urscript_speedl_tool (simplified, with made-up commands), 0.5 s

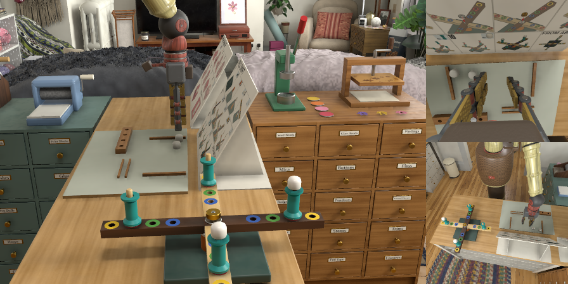R -108 449 1314, 0 100 -1, 6 -1 -100, 42. Base. Camera 574, 0 37 93, 100 1 0

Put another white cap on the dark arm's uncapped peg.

speedl(in_tool([-0.021, -0.133, 0.081, 0.00, 0.00, 0.00]), a=5)
rq_move(173)
set_base([0.000, 0.000, 0.000])
